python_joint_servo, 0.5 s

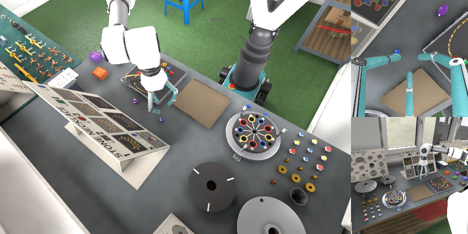R joints 106 47 -89 86 -88 93 30, 628 -212 63, -1 1 -100, -99 -17 1, 44, tips 0 -29 200, 25 14 199, -24 14 200. Torso joints 188. Base. Camera 898 60 668, -37 -29 -88, -51 86 -7
arm.servo_j([1.842, 0.813, -1.561, 1.494, -1.535, 1.625, 0.516])
arm.gripper.move(0.044)
arm.move_thumb(0.000, -0.029, 0.200)
arm.move_index(0.025, 0.014, 0.199)
arm.move_middle(-0.024, 0.014, 0.200)
torso.move(0.188)
base.move(0.000, 0.000, 0.000)

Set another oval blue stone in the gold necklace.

arm.servo_j([1.800, 0.722, -1.573, 1.364, -1.569, 1.575, 0.805])
